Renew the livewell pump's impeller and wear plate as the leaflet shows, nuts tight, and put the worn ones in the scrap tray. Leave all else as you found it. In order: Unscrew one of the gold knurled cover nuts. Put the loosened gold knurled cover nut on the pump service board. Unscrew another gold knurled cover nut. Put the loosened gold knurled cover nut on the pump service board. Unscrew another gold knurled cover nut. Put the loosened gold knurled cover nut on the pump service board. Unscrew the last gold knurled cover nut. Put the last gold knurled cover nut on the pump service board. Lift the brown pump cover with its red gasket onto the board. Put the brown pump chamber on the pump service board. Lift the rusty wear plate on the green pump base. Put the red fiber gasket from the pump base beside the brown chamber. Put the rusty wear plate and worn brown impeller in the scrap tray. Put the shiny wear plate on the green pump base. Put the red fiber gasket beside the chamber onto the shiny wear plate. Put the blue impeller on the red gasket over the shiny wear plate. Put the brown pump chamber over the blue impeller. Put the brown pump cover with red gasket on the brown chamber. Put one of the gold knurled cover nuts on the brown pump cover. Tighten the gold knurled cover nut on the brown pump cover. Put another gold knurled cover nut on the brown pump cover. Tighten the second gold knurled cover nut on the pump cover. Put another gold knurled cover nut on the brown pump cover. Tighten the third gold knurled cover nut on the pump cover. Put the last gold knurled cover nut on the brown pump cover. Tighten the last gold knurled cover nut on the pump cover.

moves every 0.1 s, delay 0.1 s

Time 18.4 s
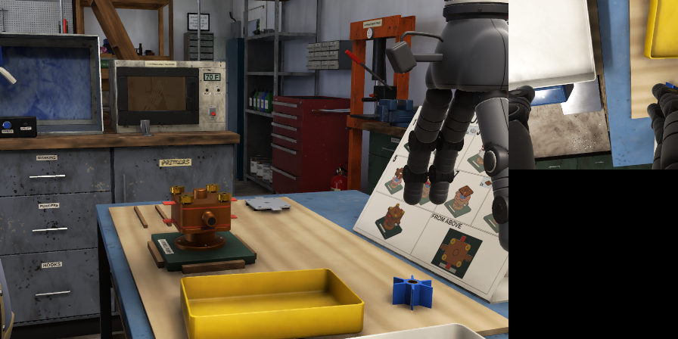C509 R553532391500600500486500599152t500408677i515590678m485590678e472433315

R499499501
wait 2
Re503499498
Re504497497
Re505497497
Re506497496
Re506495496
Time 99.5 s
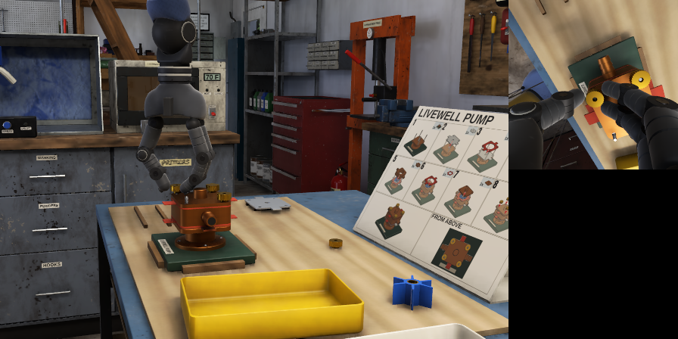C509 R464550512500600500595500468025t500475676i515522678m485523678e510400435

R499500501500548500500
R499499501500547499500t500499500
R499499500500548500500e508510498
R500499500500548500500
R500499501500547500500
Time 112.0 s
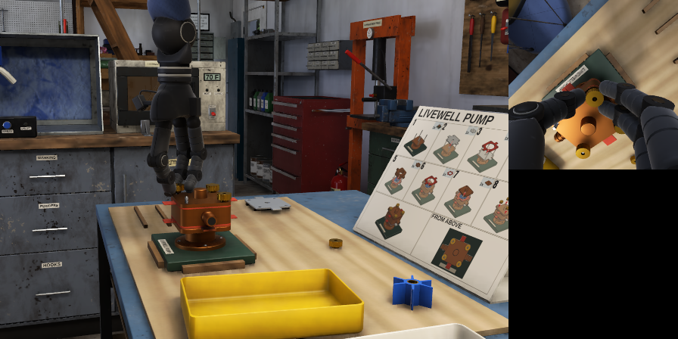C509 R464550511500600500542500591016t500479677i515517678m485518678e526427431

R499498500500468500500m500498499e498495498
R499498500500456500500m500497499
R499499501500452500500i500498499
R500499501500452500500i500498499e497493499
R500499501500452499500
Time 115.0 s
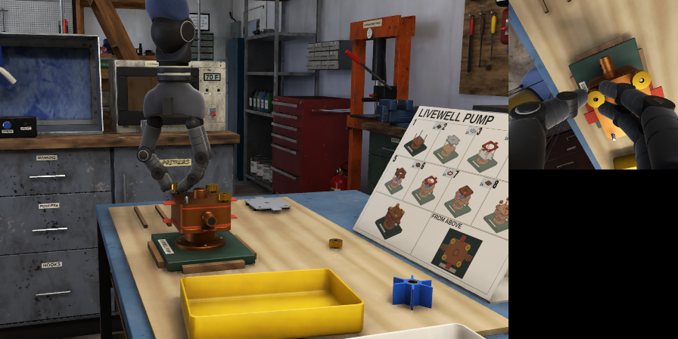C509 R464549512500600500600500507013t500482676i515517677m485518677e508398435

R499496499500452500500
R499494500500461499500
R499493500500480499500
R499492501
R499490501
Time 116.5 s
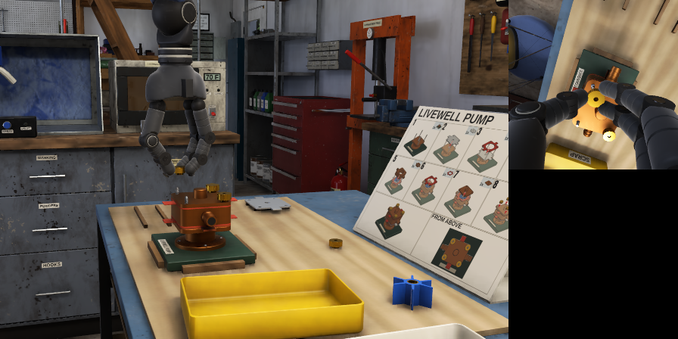C509 R467541512500600500588499547013t500482676i515517677m485518677e505391428

R542498499500550500500e519515480
R545503499500553500500e520520482
R544507499500554500500e521523484
R544510499500556499500e521525487
R542514499500556499500e521527489
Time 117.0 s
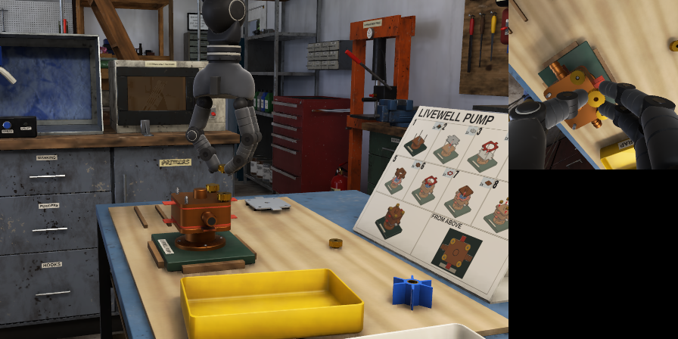C509 R491542512499600500588501452013t500482676i515517677m485518677e516401418

R540518498500556499500e521530491
R538522498500556499500e521533493
R535528499500555499500e521537496
R531532500500553499500e520540499
R523537500500550499500e518540501
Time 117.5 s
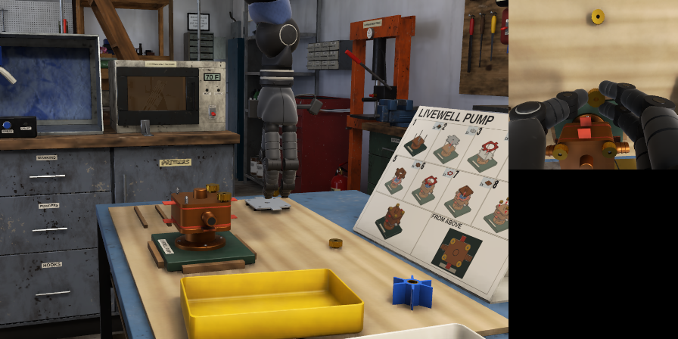C509 R512555511499600500502500400013t500482676i515517677m485518677e527419415

R516540500500547499500
R508536500500538498500
R502529500500527498500
R498518501500514499500
R497509501
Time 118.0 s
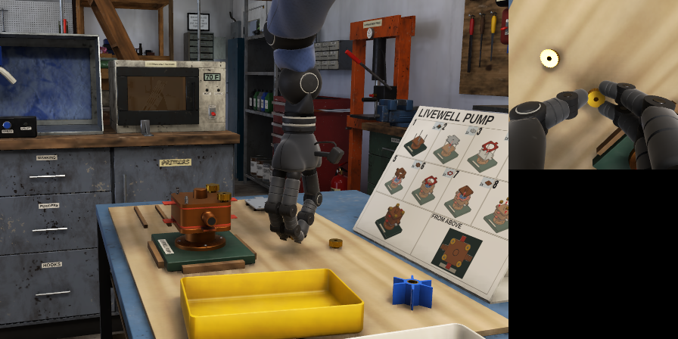C509 R519574511500600500437499423013t500482676i515517677m485518677e533436416

R498503501
R499502500
R499502500
hold
hold
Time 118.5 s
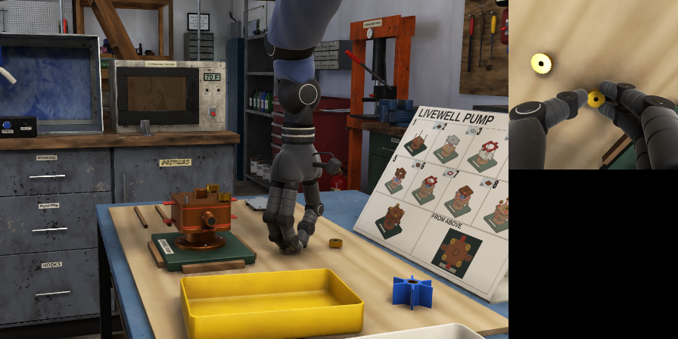C509 R519576511500600500436500423013t500482676i515517677m485518677e533437417

hold
Rt500502500i500499500m500498500
Rt500501500i500499500m500499500
Rt500498500i500502500m500501500
Rt500497500i500503500m500503500
R499498500t500496500i500504500m500504500
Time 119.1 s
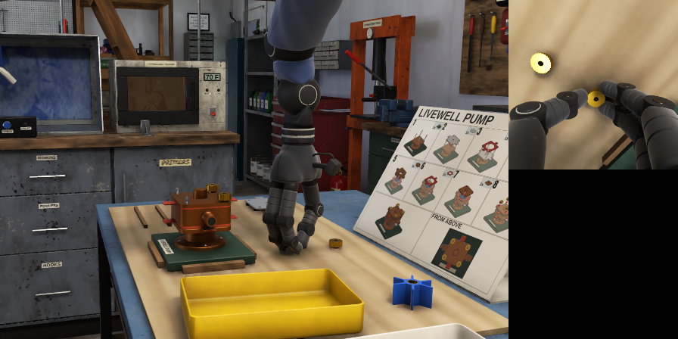C509 R519576511500600500436500423015t500481676i515518678m485519678e533437417

R498495500t500495500i500505500m500505500
R498485501m500503500
R499477501t500497500i500503500m500502500e496485496
R499482500e497489497
Rt500499500
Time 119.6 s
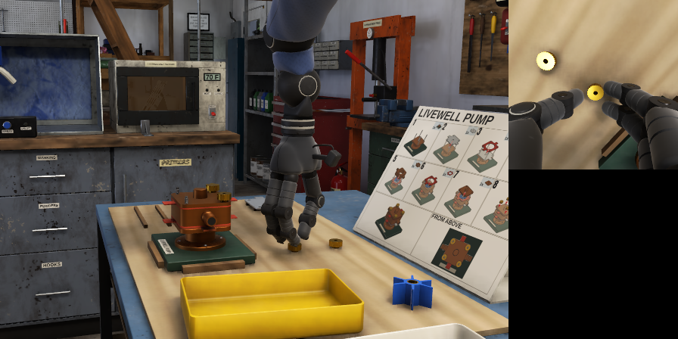C509 R519570511500600500436500423026t500475676i515523678m485524678e532432415

R499499500
hold
hold
hold
hold
hold
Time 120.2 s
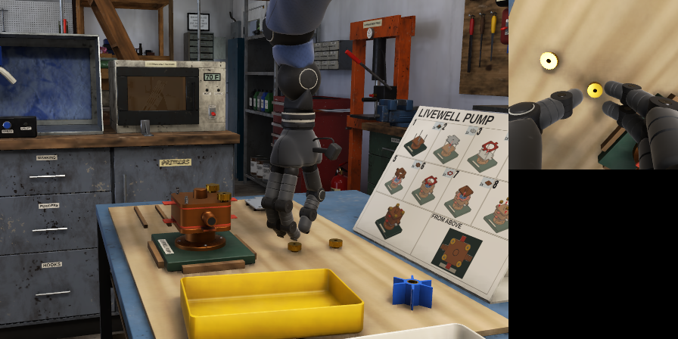C509 R519569511500600500436500423027t500474676i515524678m485524678e532432415

R499498500
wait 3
R495484501500518500500
R491468502501537500500
R487457503501544499500e497488491
R483452503500545500500e494483495
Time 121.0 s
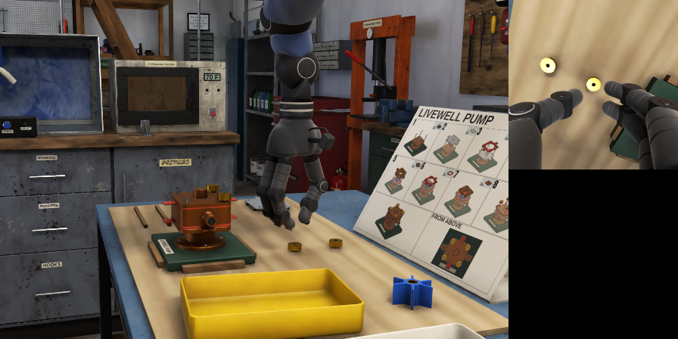C509 R517560511500600501413500450027t500474676i515524678m485524678e532429411

R481451504499545501500e494484497
R480454504499545501500e494486499
R478458504499544500500e495488500
R476461505500543500500e495489501
R474464505500542501500e494489504
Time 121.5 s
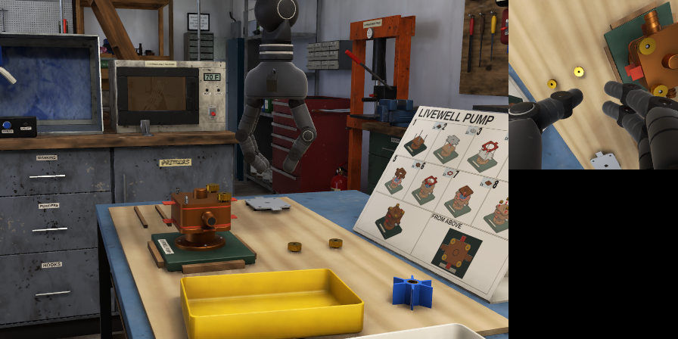C509 R507536513501600501405500532027t500474676i515524678m485524678e528420410

R469469505499542501500e495491507
R467475506499541501500e495492510
R466487507500539500500e490484512
R467499506500537500500e492489514
R469510506500537501500e500506515
